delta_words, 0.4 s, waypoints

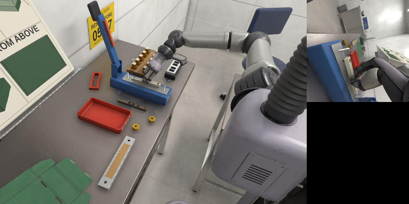R 31 576 724, -50 87 -7, -31 -25 -92, 8, tips 11 28 104, 19 49 105, 5 47 105, -9 36 47. Base. Camera 645, 7 69 72, 99 -10 0

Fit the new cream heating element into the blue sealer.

R right 1 down 2 near 2 tipaway 0 close 8t503514496i500494498m499495498r500500500 B500500500
